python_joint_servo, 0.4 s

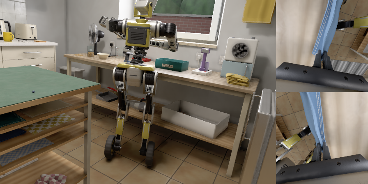R joints 64 12 -85 102 71 -92 21, 318 35 831, -11 5 -99, 92 -38 -12, 7. L joints 100 38 -125 110 -87 65 135, 373 175 830, -11 5 -99, -92 38 12, 6. Torso joints 398. Base. Camera -1634 -275 1121, 95 15 -28, 18 -98 8
right.servo_j([1.109, 0.202, -1.482, 1.788, 1.238, -1.608, 0.373])
right.gripper.move(0.007)
left.servo_j([1.743, 0.662, -2.189, 1.919, -1.519, 1.130, 2.360])
left.gripper.move(0.006)
torso.move(0.398)
base.move(0.000, 0.000, 0.000)

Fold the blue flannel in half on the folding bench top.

right.servo_j([1.107, 0.242, -1.436, 1.599, 1.319, -1.572, 0.144])
left.servo_j([1.652, 0.496, -2.128, 1.597, -1.375, 1.213, 2.188])
left.gripper.move(0.007)
